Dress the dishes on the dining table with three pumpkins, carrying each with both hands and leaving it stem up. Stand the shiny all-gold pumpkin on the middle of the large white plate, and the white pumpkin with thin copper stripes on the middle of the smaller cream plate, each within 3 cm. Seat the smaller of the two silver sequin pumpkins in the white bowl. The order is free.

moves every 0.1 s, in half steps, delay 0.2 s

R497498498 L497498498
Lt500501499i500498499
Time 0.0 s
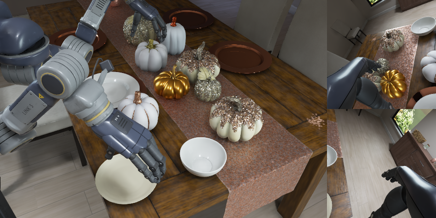C540 R491624352500600500595500469096t515488623i521606624m504606625r487607622l472604602e414626377 L491629507500600500405500531096t515512623i521394624m504394625r487393622l472396602e431631480

Lt500508497i500491496m500495498r500498499
R498500499 Lt499515492i500484491m500490494r500492495l499495497
Lt501520487i500478485m500481487r500485490l499489492
Lt502517486m500481486r500483488l498482484
Lt500510490i500490489l499486487
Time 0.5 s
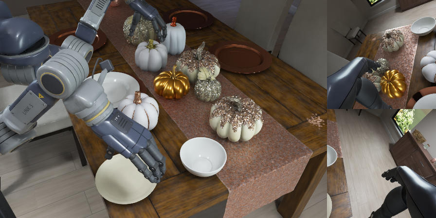C540 R491624352500600500595500469096t515488623i521606624m504606625r487607622l472604602e414626377 L491629507500600500405500531096t515519620i521389622m504389623r487391620l472395602e431631480

Li500495494m500493494r500492494
Lt499501498r500494495l499496495
hold
Rt507504501i500503499m500501500 Ll499498497
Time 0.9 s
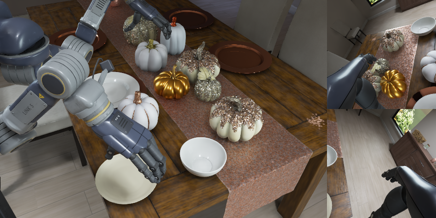C540 R491624352500600500595500469096t515488623i521606624m504606625r487607622l472604602e414626377 L491629507500600500405500531096t515536606i521371608m504371609r487374608l470378587e431631480

Rt537527501i501509496m500509499r500504499
Rt558557487i503525486m500522495r499513495l497504497
Rt551582467i505531479m500539482r497528485l494509493
Rt511588453i505530475m500536479r495531480l490516486
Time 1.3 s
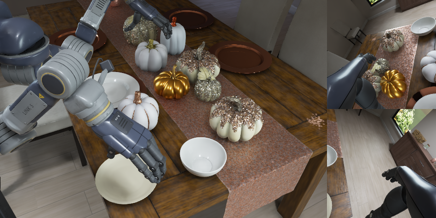C540 R491624352500600500595500469096t526494625i521609623m504609625r487607621l472604602e414626377 L491629507500600500405500531096t515536606i521370607m504369608r487369605l470377586e431631480

Rt486563463i503515485l491516485
Rm501509491r498512489l493513486
Rt486512493i500503496l497505493
Rt492505498
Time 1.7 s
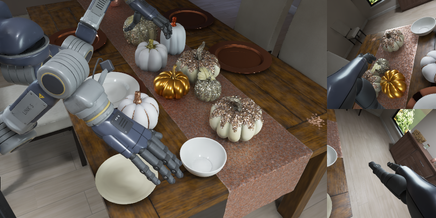C540 R491624352500600500595500469040t570591582i526640601m504650605r483640603l464617593e414626377 L491629507500600500405500531096t515536606i521370607m504369608r487369605l470377586e431631480

Rl499502497 L505500499502496501500
L517504499503492502500
L536514494505484503500
Rt501500500 L558524493510474503500
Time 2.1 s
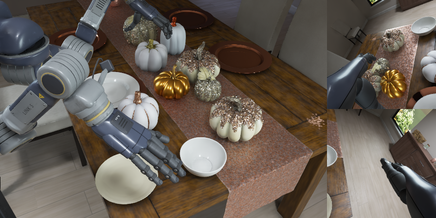C540 R491624352500600500595500469028t556603575i526640601m505653602r483645598l461620589e414626377 L492629507499600500405499530096t515536606i521370607m504369608r487369605l470377586e431631480

L577536492511466504500
Rt499500500 L590542491512462507500
Rt497501500 L597548490515458509500
L601552491516454508500e552504480
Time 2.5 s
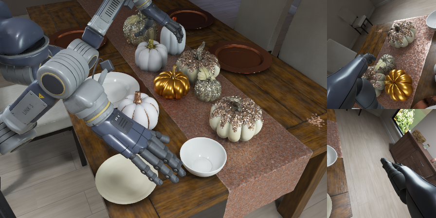C540 R491624352500600500595500469028t557603575i526640601m505653602r483645598l461620589e414626377 L504634506495600506401495512096t515536606i521370607m504369608r487369605l470377586e436633478

Rt496502500 L604556490516454508500e557498478
Rt501500500 L601560491516456508500e569490474
L598560491516458508500e575484468
L593558493515460507500
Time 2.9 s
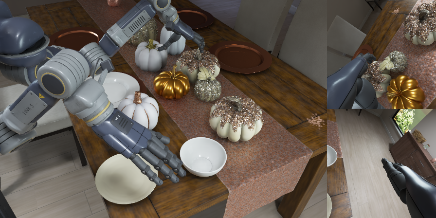C540 R491624352500600500595500469027t554605575i526640601m505653602r483645598l461620589e414626377 L526646505485598513403488478096t515536606i521370607m504369608r487369605l470377586e448634473

Rt502499500 L581554493513464505500
Rt501500500 L569546494511470504500
L549536497510478503500
Rt499500500 L530524497506486501500
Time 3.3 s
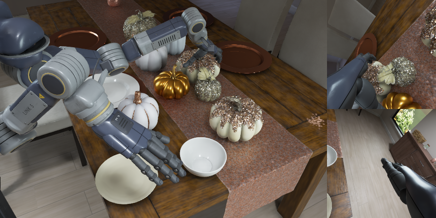C540 R491624352500600500595500469028t556604574i526640601m505653602r483645598l461620588e414626377 L547659503474595517415486449096t515536606i521370607m504369608r487369605l470377586e465629465

Rt501500500 L513512498504492500500
Rt499501500 L503502499
Rt499500500
hold
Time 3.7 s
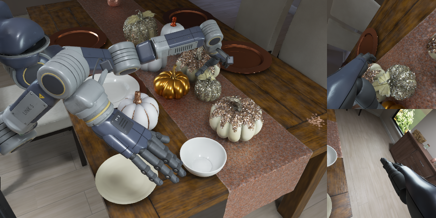C540 R491624352500600500595500469029t557603574i526640601m505653602r483645598l461620588e414626377 L555665503470594518422487439096t515536606i521370607m504369608r487369605l470377586e474624459

hold
hold
R497498498t500501500 L495496497
R495498497 L493496496
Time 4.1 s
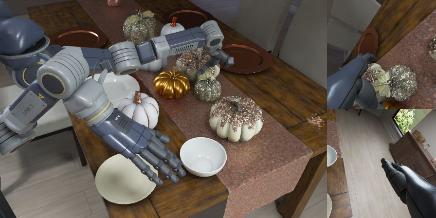C540 R491624352500600500595500469028t556603574i526640601m505653602r483645598l461621588e414626377 L555665503470594518422487438096t515536606i521370607m504369608r487369605l470377586e474624458

hold
L496496500
hold
hold
L497510498
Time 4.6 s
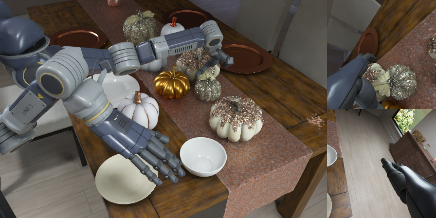C540 R491624352500600500595500469028t556604574i526641601m505653602r483645598l460621588e414626377 L555665503470594518422487438096t515536606i521370607m504369608r487369605l470377586e474625459

L495524497
L495544497
L495556497
L493562496500498500500
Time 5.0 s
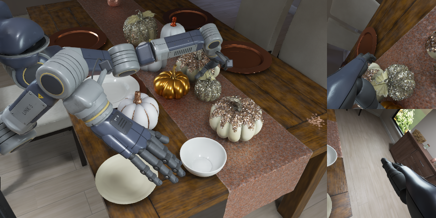C540 R491624352500600500595500469028t556604574i526641601m505653602r483645598l460621588e414626377 L554669503470594518422487438096t515536606i521370607m504369608r487369605l470377585e474626458

L491556492500496500500
L487538487500492500500
L484520484498486499500
L482504483494478499500
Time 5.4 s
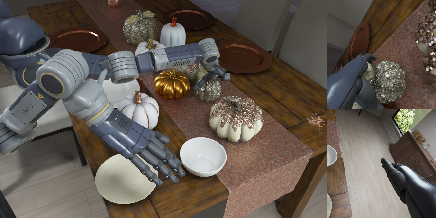C540 R491624352500600500595500469028t556604574i526641601m505653602r483645598l460621588e414626377 L553682502469593517424486437096t515536606i521370607m504369608r487369605l470377585e473631456

L484496481489472498500
L489490479486470496500
L490490482484470492500
L490492482483472490500
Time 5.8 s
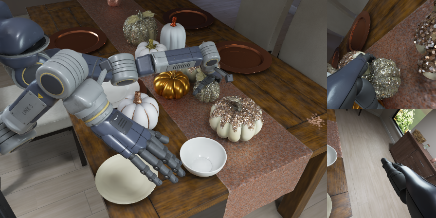C540 R491624352500600500595500469028t556604574i526641601m505653602r483645598l460621588e414626377 L550683498468595506436483425096t515536606i521370607m504369608r487369605l470377585e473633455

L489492484482472487500
L489492484483472485500e487508511
L490494482486474485500l500499498
L488496477486480485500
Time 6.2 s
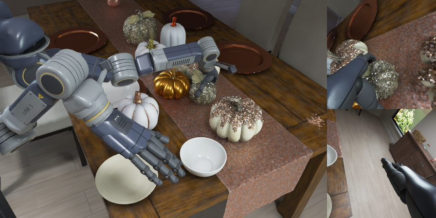C540 R491624352500600500595500469028t556604574i526641601m505653602r483645598l460621588e414626377 L549682494477597488452478415096t515536606i521370607m504369608r487369605l469376585e472633456

L485498470487486487500l500498498
L480502460490494494500
L476502451494504499500
L474500450497508501500l500499499
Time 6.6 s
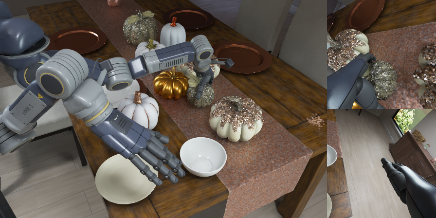C540 R491624352500600500595500469028t556604574i526641601m505653602r483645598l460621588e414626377 L547681488490597477462474411096t515536606i521370607m504369608r487369605l470375584e467638457

L474500454499508502500
L481502465499506502500
L489500479l500501501
L492500490l501501502
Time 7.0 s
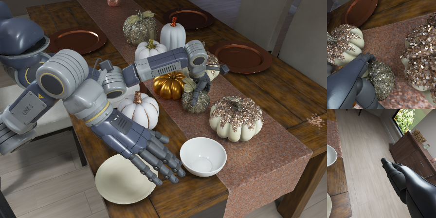C540 R491624352500600500595500469028t556604574i526641601m505653602r483645598l460621588e414626377 L542682478488596476457473414096t515536606i521370607m504369608r487369604l469373581e462646456

hold
hold
L498496499
hold
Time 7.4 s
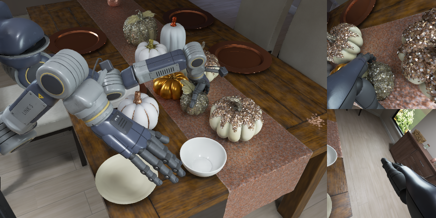C540 R491624352500600500595500469028t556604574i526641601m505653602r483645598l460621588e414626377 L541682476488596476457473414096t515536606i521370607m504369608r487369604l469375583e461648455

hold
hold
L500498500
hold
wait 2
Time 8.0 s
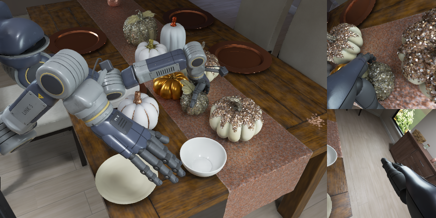C540 R491624352500600500595500469028t556604574i526641601m505653602r483645598l460621588e414626377 L542682476488596476457473414096t515536606i521370607m504369608r487369604l469375583e461647455

L492496493499502497500
L485496486498502496500
L477498477495502492500
L471498466495502490500e465528496
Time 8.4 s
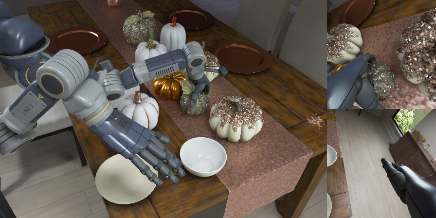C540 R491624352500600500595500469028t556604574i526641601m505653602r483645598l460621588e414626377 L541682475488596475456473415096t515536606i521370607m504369608r487369604l469375583e461648455

L467498457495502492500
L466498452496502495500
L466498447
L467498445
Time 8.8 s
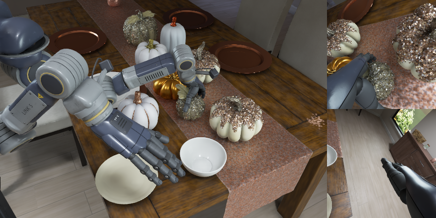C540 R491624352500600500595500469028t556604574i526641601m505653602r483645598l460621588e414626377 L535681467494596472453473416096t515536606i521370607m504369608r487369604l469375583e454654454

L468500444
L470500445500500500500
L473498451e487516487
L476498458e489512491
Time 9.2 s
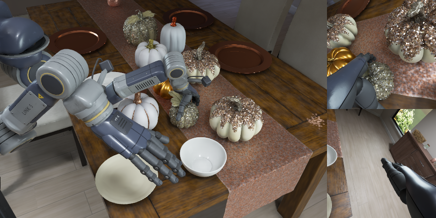C540 R491624352500600500595500469028t556604574i526641601m505653602r483645598l460621588e414626377 L529682456495596472453473416096t515536606i521370607m504369608r487369604l469375583e449660449

L482498468
L487498478
hold
L498498496
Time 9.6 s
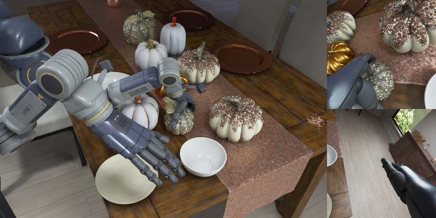C540 R491624352500600500595500469028t556604574i526641601m505653602r483645598l460621588e414626377 L524681447495596472453473416096t515536606i521370607m504369608r487369604l469375583e446663446

L498498499
hold
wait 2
L503486507
L506468513
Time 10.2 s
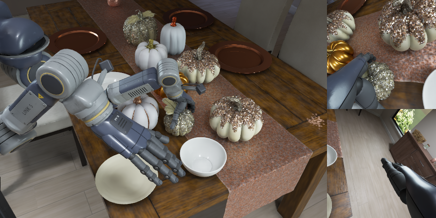C540 R491624352500600500595500469028t556604574i526641601m505653602r483645598l460621588e414626377 L524682447494596472453473416096t515536606i521370607m504369608r487369604l469375583e446664445

R499494502503500499500 L505442515498500499500
R500486507506502501500 L502424515496498500500
R507466520513508505500 L498424515489498498500
R512448535524512507500e522428511 L495436516482496499500e521468527
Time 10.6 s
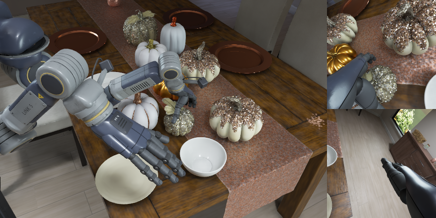C540 R491623353500600501595500469028t556604574i526641601m505653602r483645598l460621588e414626378 L525675449495596471453472416096t515536606i521370607m504369608r487369604l469375583e449661448

R518440548533516511500e511398516 L492452521476494497500
R522440557538520514500 L490462524472492497500
R524448565541522513500e532434489 L487472525469492498500e498486520
R525462567543522514500e543468479 L486476527467492497500e488484528
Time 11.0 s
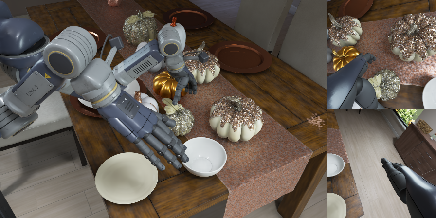C540 R494614361494598518592512462028t556604574i526641601m505653602r483645598l460621588e417611380 L525661453497591460455463419096t515536606i521370607m504369608r487369604l469375583e454654453

R525480567546522516500e535478481 L488478528465490496500e485484528
R524494568549524515500e518478490 L488476528465490496500e485484526
R525506571549524515500e509490493 L486478527465490496500e487486522
R525514571547524514500 L486478527465492496500e485486521
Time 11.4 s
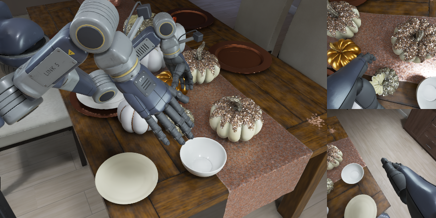C540 R500605377489586549582536455028t556604574i526641601m505653602r483645598l460621588e425601377 L523655458502578438459444428096t515536606i521370607m504369608r487369604l469375583e453651458

R524520568546524516500 L487478525465492496500e486486520
R523522570546524516500 L487478525465490496500e487488518
R522528572546524516500 L487480525467490497500e487490518
R521538571545524515500 L488480523467492497500e488490516
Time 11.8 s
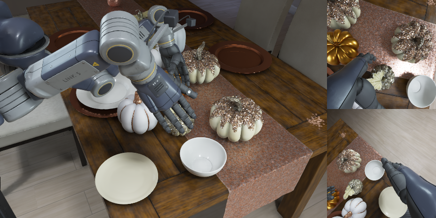C540 R506607394491562578568561459028t556604574i526641601m505653602r483645598l460621588e425599377 L521650463509559420461428443096t515536606i521370607m504369608r487369604l469375583e449648463

R521550566543524514500 L487480522470492496500e487490513
R520562563541522513500 L488480521470492496500e487490513
R519576562539520512500 L488482521472492497500e488490512
R516584559535518512500 L490484517473492498500e489492510
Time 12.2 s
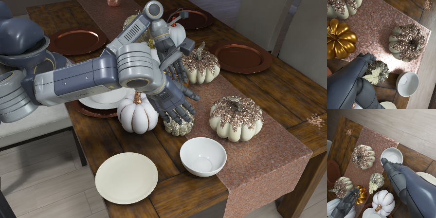C540 R512614411501531595553581473028t556604574i526641601m505653602r483645598l460621588e422601378 L519645468516537408462417460096t515536606i521370607m504369608r487369604l469375583e446646467

R513582548529516510500 L491486515476494497500e490494508
R511574539524514507500 L491488511480496498500e494496506
R507554527517510506500 L493490508488496497500e495496504
R501534517511506504500 L495494504494498499500
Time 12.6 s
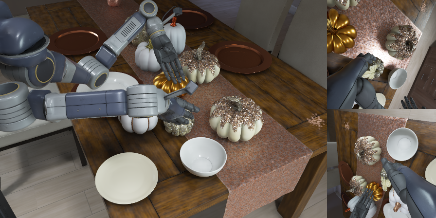C540 R517631424512505599542590490028t556604574i526641601m505653602r483645598l460621588e419610379 L518641473522517404462411476096t515536606i521370607m504369608r487369604l469375583e444644469

R499514506504504500500
R497504501 L497498498498500499500
hold
hold
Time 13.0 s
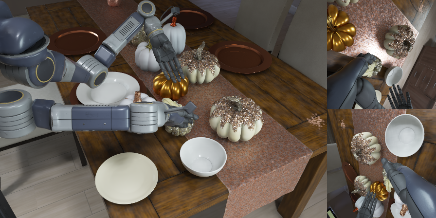C540 R518639429518496598539592497028t556604574i526641601m505653602r483645598l460621588e419614379 L517639474524510403462409481096t515536606i521370607m504369608r487369604l469375583e443644469

hold
Lt516491507i501498499m500499500
Lt548461510i503493496m500494501r499497499l499500500
Lt565427498i504491494m500484498r498493498l497501501
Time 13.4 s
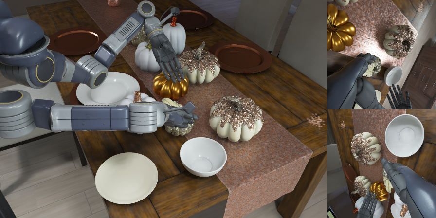C540 R518639429518496598539592497028t556604574i526641601m505653602r483645598l460621588e419614379 L517639474524509403462409482096t516536606i521370607m504369608r487369604l469375583e443644469

Lt550401475i504490492m500479493r496489495l494502502
Lt504399460i503494495m500488496r496490494l492502502
Lt474427466i502496497r497494496
Lt471462483i501498498m501499499r499497498
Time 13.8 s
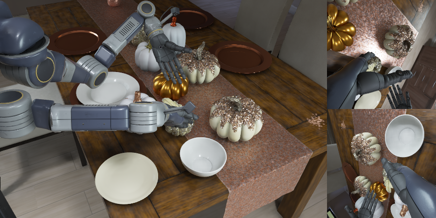C540 R518639429518496598539592497028t556604574i526641601m505653602r483645598l460621588e419614379 L517639474524509403462409482082t588452599i525360600m504349603r484360601l465376585e443644469

Lt488488493
R498500499 L497500498t493496498
R497510505 L499510495t495498501
R497524512 L499522490497500501500t496499501e488510497
